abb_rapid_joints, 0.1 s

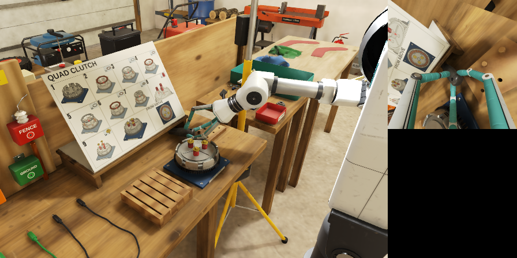R joints -6 53 -7 111 -134 42 10, 561 -283 28, 73 22 -65, -64 -13 -76, 22, tips 0 -13 198, 16 10 199, -16 12 199. Torso joints 435. Base. Camera 59 414 591, 48 -69 -54, -82 -57 0
MoveAbsJ [-5.5,52.8,-7.0,111.1,-134.4,42.2,9.7], vmax, fine, tool0;
g_MoveTo 21.7;
Set_thumb [0.0,-13.1,198.1];
Set_index [15.8,10.2,199.3];
Set_middle [-16.0,11.7,198.7];
Set_torso [435.2];
Set_base [0.0,0.0,0.0];

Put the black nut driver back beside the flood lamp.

MoveAbsJ [-4.3,51.2,-7.3,110.7,-136.9,43.3,10.4], vmax, fine, tool0;
g_MoveTo 26.7;
Set_thumb [0.0,0.2,193.6];
Set_index [-29.5,-4.8,175.3];
Set_middle [28.6,-2.9,176.7];
Set_base [-0.1,0.0,0.0];
